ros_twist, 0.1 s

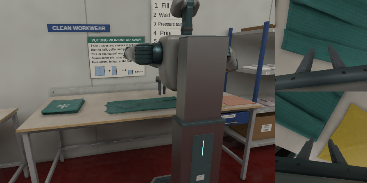R 411 -228 871, 0 -1 -100, 35 -94 1, 50. L 593 -62 879, -1 1 -100, -44 90 1, 47. Base. Camera -854 470 1285, 95 -20 -24, -21 -98 -2

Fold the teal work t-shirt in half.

right_twist: {linear: {x: 0.001, y: 0.069, z: -0.030}, angular: {x: 0.04, y: 0.00, z: -0.49}}
right_gripper: {position: 0.052}
left_twist: {linear: {x: 0.052, y: -0.148, z: -0.039}, angular: {x: 0.01, y: 0.00, z: -0.60}}
left_gripper: {position: 0.049}
cmd_vel: {linear: {x: 0.000, y: 0.000}, angular: {z: 0.00}}
